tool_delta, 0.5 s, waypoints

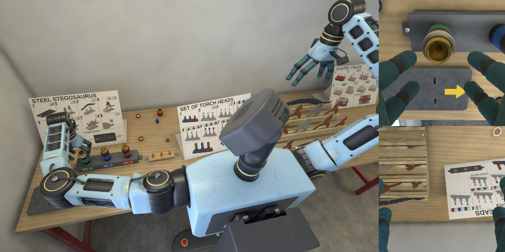R 452 390 614, 0 100 0, -98 0 -21, 112, tips 19 -66 131, 19 66 131, -19 66 131, -19 -66 131. L -470 786 525, 0 100 0, 98 0 22, 50, tips 19 33 131, 19 -33 131, -19 -33 131, -19 33 131. Base. Camera 922, 3 74 68, 100 -5 0

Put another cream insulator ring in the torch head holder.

R500499500500500500500 L444685480500499459501t500500500i500499500m500499500r500501500 B500500500
